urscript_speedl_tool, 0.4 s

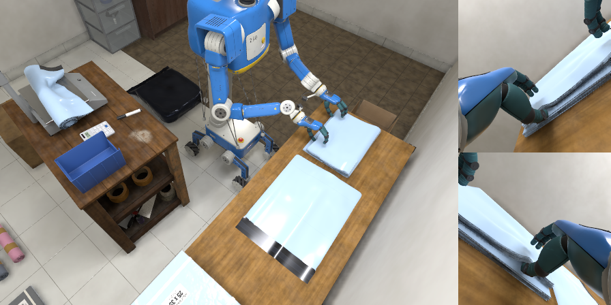R 455 1125 844, 43 82 -36, 64 -57 -53, 47, tips 15 15 124, 21 77 126, 4 78 125. L 573 1124 1005, 44 82 -36, -64 57 52, 45, tips 16 -17 124, 21 -77 126, 4 -77 126. Base. Camera 1967, 1 83 56, 100 -1 0

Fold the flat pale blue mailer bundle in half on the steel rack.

speedl(in_tool([0.001, 0.001, 0.002, 0.20, 0.01, 0.00]), a=5) # right
rq_move(132) # right
set_thumb([0.001, 0.002, 0.002]) # right
set_index([0.000, 0.000, 0.000]) # right
set_middle([0.000, 0.000, 0.000]) # right
speedl(in_tool([0.001, -0.003, 0.005, -0.22, 0.00, 0.03]), a=5) # left
rq_move(134) # left
set_thumb([-0.003, 0.002, 0.002]) # left
set_index([0.000, 0.000, 0.000]) # left
set_middle([0.000, 0.000, 0.000]) # left
set_base([0.000, 0.000, 0.000])
